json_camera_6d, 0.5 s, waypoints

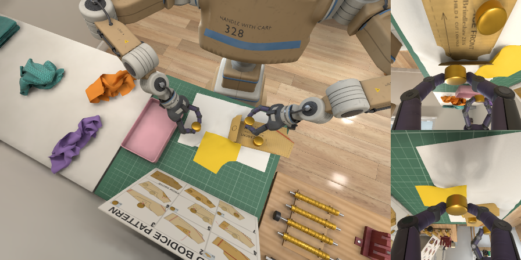R 1 -15 705, 52 52 68, 48 -83 27, 28, tips 0 -21 145, 0 24 146. L 207 -34 704, -52 8 85, -30 92 -27, 28, tips 0 22 145, 0 -23 146. Base. Camera 1522, -7 -34 -94
{"right": {"position": [0.001, -0.015, 0.705], "rotation": [-0.707, -0.186, 0.683, 0.483, -0.832, 0.273], "gripper": 0.028, "thumb": [0.000, -0.021, 0.145], "index": [0.000, 0.024, 0.146]}, "left": {"position": [0.207, -0.034, 0.704], "rotation": [0.801, 0.391, 0.453, -0.296, 0.917, -0.268], "gripper": 0.028, "thumb": [0.000, 0.022, 0.145], "index": [0.000, -0.023, 0.146]}, "base": [0.000, 0.000, 0.000]}

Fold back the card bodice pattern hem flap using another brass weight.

{"right": {"position": [0.045, -0.064, 0.714], "rotation": [-0.685, -0.221, 0.695, 0.520, -0.816, 0.253], "gripper": 0.014, "thumb": [0.000, -0.001, 0.137], "index": [0.000, -0.007, 0.133]}, "left": {"position": [0.207, -0.034, 0.704], "rotation": [0.801, 0.391, 0.453, -0.296, 0.917, -0.268], "gripper": 0.014, "thumb": [0.000, 0.001, 0.137], "index": [0.000, 0.007, 0.132]}, "base": [0.000, 0.000, 0.000]}
